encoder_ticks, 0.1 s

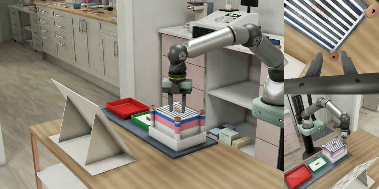R joints -15 50 -26 54 20 80 132, 707 37 182, -1 0 -100, -67 74 0, 38. Torso joints 467. Base. Camera 1656 1224 771, -52 -79 -33, -83 56 -2
1880,2620,1752,2659,2274,2958,3548,38,467,0,0,2048

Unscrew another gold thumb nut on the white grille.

1872,2643,1743,2624,2288,2972,3629,38,468,0,0,2048
